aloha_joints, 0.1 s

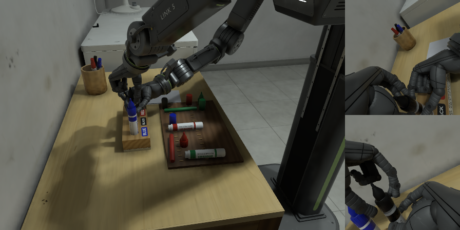R joints 20 10 -47 80 -23 -18 124, 572 69 829, 35 88 -33, 93 -37 0, 7, tips 16 25 105, 16 52 105, 6 37 53, -9 36 47, -18 35 43. L joints 97 28 -129 87 91 -19 12, 576 75 871, 0 1 -100, -65 76 1, 26, tips 13 -19 104, 20 -59 106, 5 -58 105, -8 -34 51, -18 -33 46. Torso joints 736. Base. Camera 554 682 1195, -13 -83 -54, -99 16 -1
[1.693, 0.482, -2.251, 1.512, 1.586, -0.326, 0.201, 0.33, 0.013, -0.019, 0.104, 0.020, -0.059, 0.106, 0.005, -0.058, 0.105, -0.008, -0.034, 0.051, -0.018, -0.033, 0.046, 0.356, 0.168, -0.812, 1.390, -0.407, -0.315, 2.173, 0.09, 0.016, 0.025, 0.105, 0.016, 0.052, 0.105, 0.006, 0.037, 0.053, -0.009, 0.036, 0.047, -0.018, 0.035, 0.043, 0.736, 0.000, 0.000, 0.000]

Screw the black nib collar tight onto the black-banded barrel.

[1.614, 0.533, -2.108, 1.623, 0.953, -0.588, 1.136, 0.33, 0.013, -0.020, 0.104, 0.020, -0.059, 0.106, 0.005, -0.058, 0.105, -0.008, -0.034, 0.054, -0.017, -0.033, 0.048, 0.357, 0.169, -0.815, 1.393, -0.405, -0.319, 2.173, 0.00, 0.018, 0.044, 0.098, 0.017, 0.034, 0.098, 0.006, 0.037, 0.053, -0.009, 0.036, 0.047, -0.018, 0.034, 0.044, 0.736, 0.000, 0.000, 0.000]
